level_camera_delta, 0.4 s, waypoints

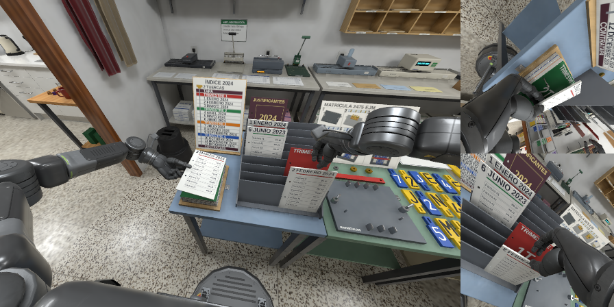R 280 364 324, 0 100 0, 15 0 99, 14, tips 15 32 124, 23 62 125, 7 61 125, -10 40 66, -21 39 60. L -173 505 412, 99 -2 -15, -2 -100 0, 0, tips 15 -36 124, 24 -50 125, 7 -51 125, -10 -42 56, -22 -42 51. Base. Head 8 45. Camera 600, 0 71 70, 100 0 0

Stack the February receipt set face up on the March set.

R500506500500500500499t500500500i500500500m500500500r500500500l500500500 L499507501499500500500t502484494i497509496m499506497r500500500l501501500 B500500500
